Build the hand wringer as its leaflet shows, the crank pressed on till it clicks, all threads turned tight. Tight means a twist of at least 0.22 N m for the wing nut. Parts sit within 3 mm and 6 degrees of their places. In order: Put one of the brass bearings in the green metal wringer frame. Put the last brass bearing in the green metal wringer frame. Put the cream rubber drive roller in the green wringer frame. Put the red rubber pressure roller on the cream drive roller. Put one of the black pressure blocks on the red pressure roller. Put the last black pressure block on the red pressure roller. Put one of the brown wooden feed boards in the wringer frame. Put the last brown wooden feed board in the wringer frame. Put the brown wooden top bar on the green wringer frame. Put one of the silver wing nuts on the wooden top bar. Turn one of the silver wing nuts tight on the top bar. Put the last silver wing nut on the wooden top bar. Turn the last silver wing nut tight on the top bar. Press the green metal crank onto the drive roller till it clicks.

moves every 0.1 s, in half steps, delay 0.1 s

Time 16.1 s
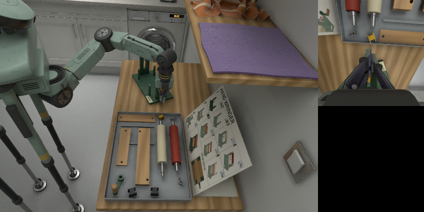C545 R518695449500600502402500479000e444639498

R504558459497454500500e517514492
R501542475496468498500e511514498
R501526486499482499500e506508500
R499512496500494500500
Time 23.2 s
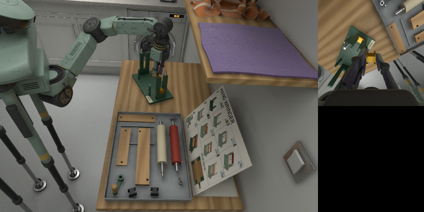C545 R508664476494600503450500414024e429627501

R473486605501454501500e462496512
R473486608503452500500e465496509
R473488605501454499500e471496507
R474486603500456500500e480496505
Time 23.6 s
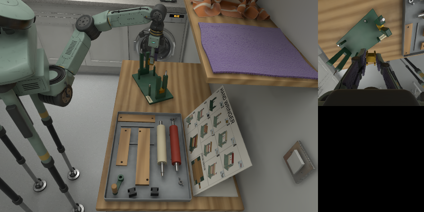C545 R502660502493600501488500401024e419626504

R473486605501454501500e487498504
R473488608501454501500e494500503
R474492603503456500500e501504501
R478500589503460500500e504508502
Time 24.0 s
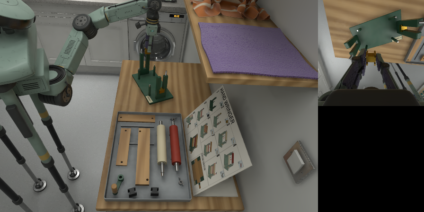C545 R496658522493600498518499402024e418626505

R483512568501470501500e505510503
R490526543501482501500e500512506
R496538525501490499500
R499538511501494499500
